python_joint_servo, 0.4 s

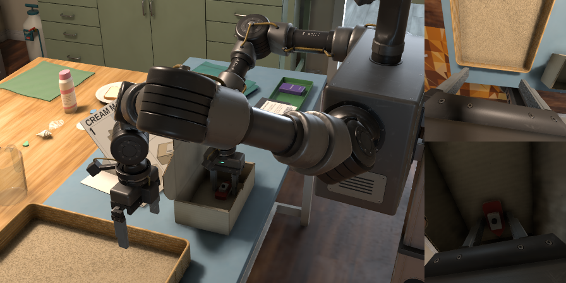R joints 90 3 -118 98 -62 -3 89, 451 -45 19, -1 0 -100, 99 10 -1, 50. L joints -39 132 30 120 -59 19 150, 438 406 232, 0 0 -100, 0 -100 0, 110. Torso joints 738. Base. Camera -94 1126 982, 38 -76 -53, -90 -44 -1
right.servo_j([1.573, 0.047, -2.062, 1.715, -1.086, -0.060, 1.547])
right.gripper.move(0.050)
left.servo_j([-0.683, 2.301, 0.521, 2.093, -1.036, 0.325, 2.611])
left.gripper.move(0.110)
torso.move(0.738)
base.move(0.000, 0.000, 0.000)

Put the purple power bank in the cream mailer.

right.servo_j([1.747, 0.099, -1.975, 1.855, -1.152, 0.068, 1.630])
right.gripper.move(0.075)
left.servo_j([-0.685, 2.302, 0.521, 2.093, -1.034, 0.324, 2.611])
